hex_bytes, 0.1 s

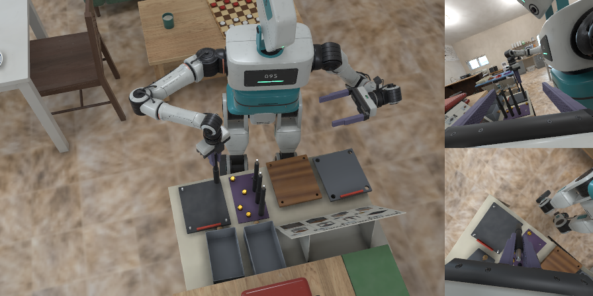R -77 1618 923, 0 100 0, 74 0 67, 17. L 364 1486 1059, -97 7 -23, -22 19 96, 128. Base. Camera 1819, -3 85 52, 100 3 0

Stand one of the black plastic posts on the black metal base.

801802829800800800FF7800800800800800800000800800800
